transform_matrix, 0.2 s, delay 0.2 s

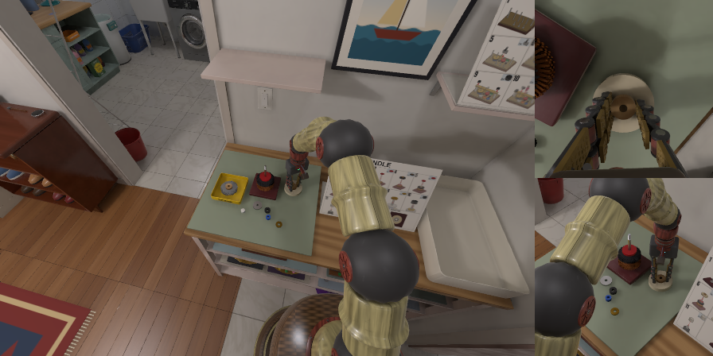R 689 89 881, 0 -1 -100, 40 -92 0, 31. Camera 56 196 1769, 60 2 -80, 4 -100 0
matrix: 0.917 0.400 -0.005 0.689 0.400 -0.917 -0.006 0.089 -0.007 0.004 -1.000 0.881; gripper: 0.031

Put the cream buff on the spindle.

matrix: 0.917 0.399 -0.004 0.689 0.399 -0.917 -0.006 0.093 -0.006 0.004 -1.000 0.951; gripper: 0.021
